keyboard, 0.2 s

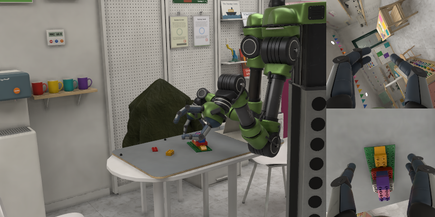R 169 606 2186, 3 100 2, 97 -3 23, 119, tips 0 -69 148, 12 68 148, -12 67 149. L 49 309 1179, -92 29 -26, 38 84 -39, 43, tips 0 30 145, 12 -29 146, -12 -29 146. Base. Camera 1422, -1 20 98, 100 4 0

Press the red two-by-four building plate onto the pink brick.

R> z7 thumb 0 -2 0 middle 0 2 0
